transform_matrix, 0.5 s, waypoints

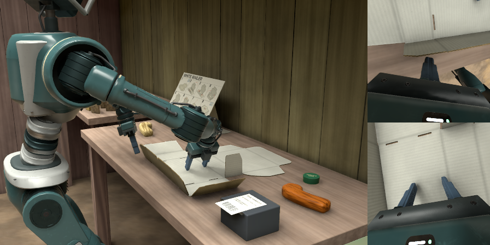R 509 -11 18, 2 52 -86, 100 -3 0, 63. L 342 175 51, 17 -28 -95, -42 -89 18, 0. Base. Camera -193 -1217 543, 46 85 -25, 88 -48 -1
right matrix: 0.029 0.999 0.019 0.509 0.856 -0.034 0.515 -0.011 0.515 0.002 -0.857 0.018; gripper: 0.063
left matrix: 0.891 -0.419 0.175 0.342 -0.364 -0.890 -0.276 0.175 0.271 0.182 -0.945 0.051; gripper: 0.000
base: 0.000 0.000 0.000

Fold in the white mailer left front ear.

right matrix: 0.028 1.000 0.009 0.505 0.864 -0.029 0.502 -0.013 0.502 -0.006 -0.865 0.006; gripper: 0.064
left matrix: 0.982 -0.121 0.145 0.388 -0.075 -0.955 -0.285 0.197 0.173 0.269 -0.947 0.045
